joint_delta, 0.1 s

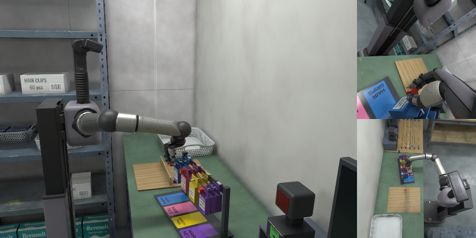R joints 134 64 33 81 -35 -86 -112, 440 -322 192, 7 -1 -100, -36 93 -3, 10, tips 11 27 104, 20 49 105, 4 51 106, -8 36 47. Torso joints 823. Base. Camera 207 -1529 721, 21 94 -26, 98 -21 1

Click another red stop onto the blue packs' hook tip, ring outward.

R480481508477514498487490t501515495i499495498m500489494r500499501 B500500500
